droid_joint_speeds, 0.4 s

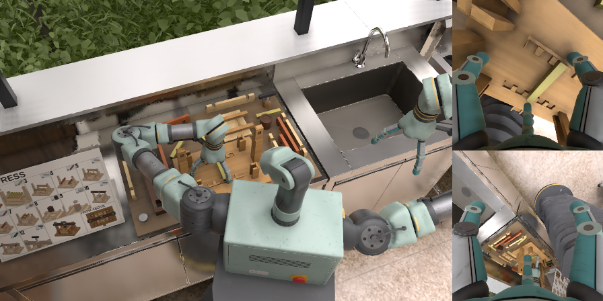R joints 130 67 -91 119 -116 146 40, 331 -338 375, 0 0 -100, -77 64 0, 142, tips 0 -82 147, 71 41 147, -71 41 147. L joints 71 52 -83 127 -142 116 35, 372 242 67, -4 6 -100, 100 -1 -4, 137, tips 0 77 146, 66 -38 147, -66 -39 147. Torso joints 401. Base. Camera -426 81 1352, 57 8 -82, 14 -99 0

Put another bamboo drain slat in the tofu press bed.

[0.00, 0.00, 0.00, 0.00, 0.00, 0.00, 0.00, 0.00, 0.000, 0.000, 0.000, 0.000, 0.000, 0.000, 0.000, 0.000, 0.000, 0.25, -0.13, 0.12, -0.32, 0.17, 0.20, 0.03, 0.20, 0.000, -0.034, 0.000, -0.024, 0.015, -0.002, 0.025, 0.015, 0.000, 0.000, 0.000, 0.000, 0.000]
